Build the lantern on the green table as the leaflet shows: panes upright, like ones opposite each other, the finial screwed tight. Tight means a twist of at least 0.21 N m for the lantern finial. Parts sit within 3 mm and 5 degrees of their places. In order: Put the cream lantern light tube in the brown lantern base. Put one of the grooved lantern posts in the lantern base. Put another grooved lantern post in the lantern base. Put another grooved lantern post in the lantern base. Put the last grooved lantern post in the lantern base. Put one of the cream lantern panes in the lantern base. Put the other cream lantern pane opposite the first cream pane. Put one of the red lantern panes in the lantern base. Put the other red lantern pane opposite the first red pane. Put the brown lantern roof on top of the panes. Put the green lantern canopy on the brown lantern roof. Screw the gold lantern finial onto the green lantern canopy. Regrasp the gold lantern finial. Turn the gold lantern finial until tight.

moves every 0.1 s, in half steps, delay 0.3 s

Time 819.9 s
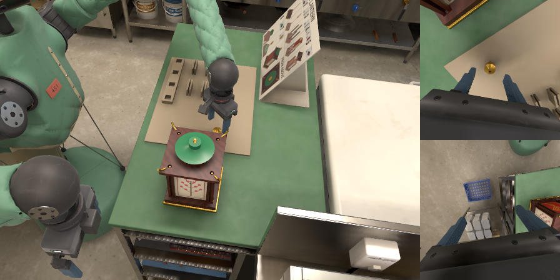C552 R445659306500600500507500600110e321626292 L514709424500600500437500578062e471618539

L499508502
L499520502500500500480
L499536502
L498546501
L498542501e514524479
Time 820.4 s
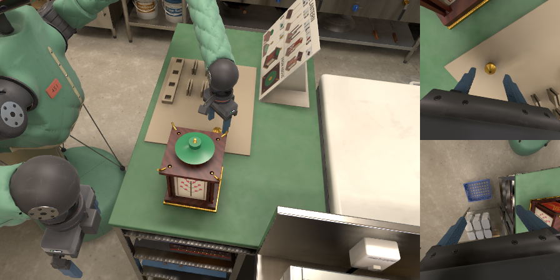C552 R445659306500600500507500600110e321626292 L514710424500600500437500578062e471618538

L499526502
L497510503
hold
hold
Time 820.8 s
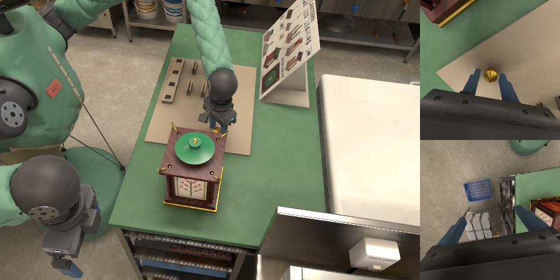C552 R445659306500600500507500600110e321626292 L514719424500600500437500578042e473622537

L499498502500500500460
L498498501500500500460
L498496501500500500460
L499496502500500500460
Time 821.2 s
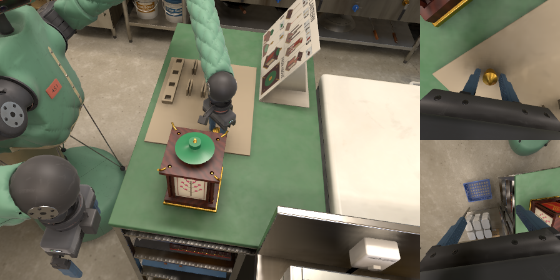C552 R445659306500600500507500600110e321626292 L514720424500600500437500578042e473622537

hold
hold
hold
hold
L498484501
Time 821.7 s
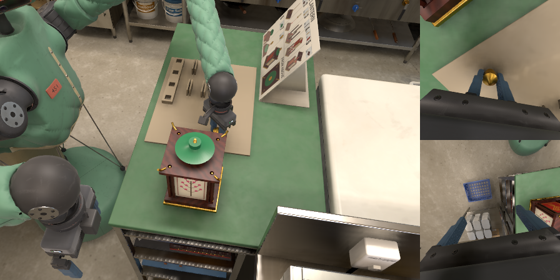C552 R445659306500600500507500600110e321626292 L514720424500600500437500578029e474622537

L498468501
L499444502
L499420502e488478495
L496402499500498500500e481468491
L494394494500494500500e481466485
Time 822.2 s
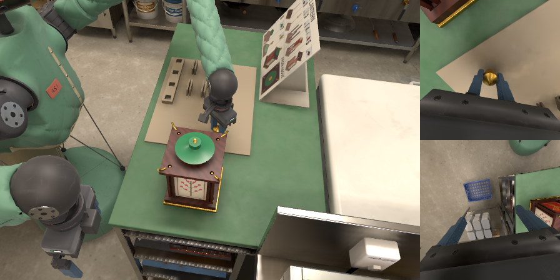C552 R445659306500600500507500600110e321626292 L514716424500600500437500578029e473622537

L489396478500486500500e479466471
L485402463500478500500e478466454
L479420450500472500500e480470439
L476434442500466500500e482474432
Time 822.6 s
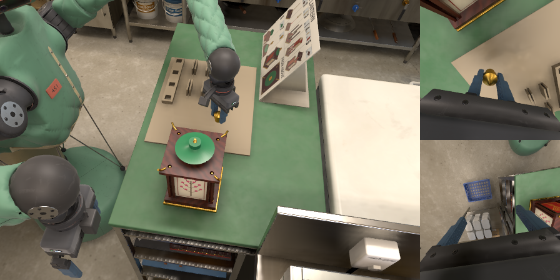C552 R445659306500600500507500600110e321626292 L513696423500600500435500576029e468614538

L476448442500464500500e482478428
L476450442500464500500e480480429
L476450440499464498500e477482425
L476450440499464498500e477484425
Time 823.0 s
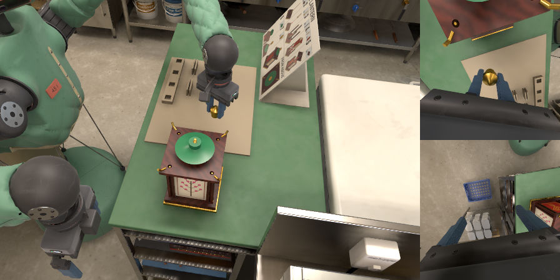C552 R445659306500600500507500600110e321626292 L509681411500600500420499559029e462605529

L474452441500464500500e477488425
L476450440500464500500e475488424
L476452440499464498500e474492422
L476452442499464498500e473494425
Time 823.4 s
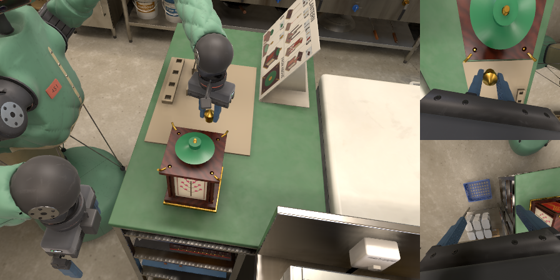C552 R445659306500600500507500600110e321626292 L504671398500600501407500536029e456599516

L474450441498464501500e472496423
L477454446498466501500
L480472454499470498500
L483494463499476498500
